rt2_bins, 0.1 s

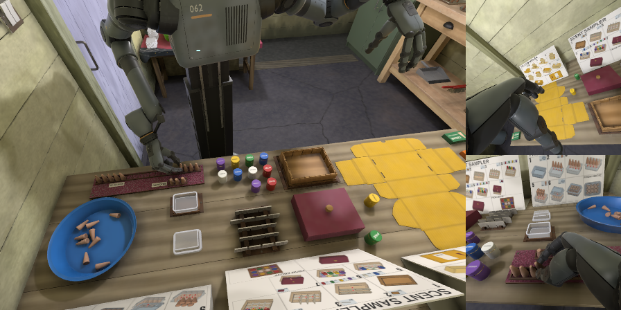R 258 -238 859, 18 63 -76, 89 -43 -15, 0, tips 16 35 124, 25 59 125, 6 44 71, -13 40 62. L 371 420 1226, 1 0 -100, -98 -17 -1, 96, tips 17 13 122, 29 -106 123, 6 -107 125, -18 -107 121. Base. Camera 796 -207 1551, -59 21 -78, 35 94 -1

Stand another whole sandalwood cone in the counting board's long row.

0 127 128 127 129 129 128 255 128 128 128 128 128 128 128 128 128 128 128 128 128 128 128 128 128 128 0 128 128 128 128 128 128 128 128 128 128 128 128 128 128 128
